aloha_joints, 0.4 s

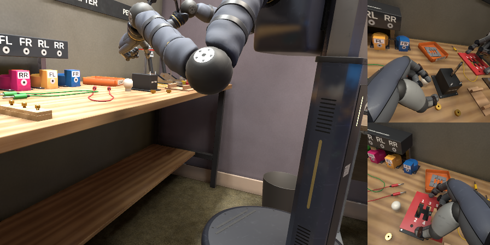R joints 84 9 -83 82 69 -52 62, 561 167 933, -20 43 -88, 91 41 0, 49, tips 15 4 125, 15 90 125, 6 45 63, -10 43 56, -22 41 51. L joints -21 39 28 131 66 -56 50, 443 304 892, 33 -75 -58, -91 -41 0, 17, tips 15 -25 124, 15 -69 125, 6 -44 75, -10 -40 66, -21 -39 59. Torso joints 607. Base. Camera -369 846 882, 71 -67 -22, -67 -74 7
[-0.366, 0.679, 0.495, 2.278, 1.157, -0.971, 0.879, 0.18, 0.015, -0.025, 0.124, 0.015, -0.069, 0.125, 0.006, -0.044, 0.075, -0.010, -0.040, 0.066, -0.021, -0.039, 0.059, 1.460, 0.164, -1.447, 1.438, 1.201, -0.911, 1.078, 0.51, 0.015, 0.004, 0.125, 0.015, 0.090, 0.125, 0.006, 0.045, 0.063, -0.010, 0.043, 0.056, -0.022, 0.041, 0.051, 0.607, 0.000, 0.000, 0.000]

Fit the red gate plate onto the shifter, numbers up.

[-0.367, 0.678, 0.492, 2.277, 1.156, -0.968, 0.876, 0.18, 0.015, -0.024, 0.124, 0.015, -0.070, 0.125, 0.006, -0.044, 0.075, -0.010, -0.040, 0.066, -0.021, -0.039, 0.059, 1.468, 0.059, -1.466, 1.324, 1.198, -0.886, 1.077, 0.35, 0.016, 0.022, 0.124, 0.016, 0.072, 0.125, 0.006, 0.045, 0.063, -0.010, 0.043, 0.056, -0.021, 0.041, 0.051, 0.608, 0.000, 0.000, 0.000]
